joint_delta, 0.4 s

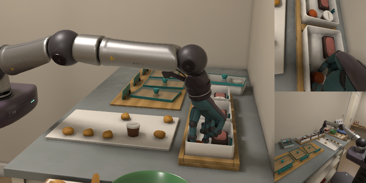R joints 18 75 35 19 -20 76 -62, 758 -119 895, -14 -31 -94, 59 73 -33, 14, tips 15 27 124, 15 68 125, 7 44 67, -10 41 60, -22 40 54. Torso joints 630. Base. Camera 800 -1045 1322, -21 93 -30, 97 22 0

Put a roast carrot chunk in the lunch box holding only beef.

R504499500512501490500505t500497500i500504500m500500500r500500500l500500500 B500500500
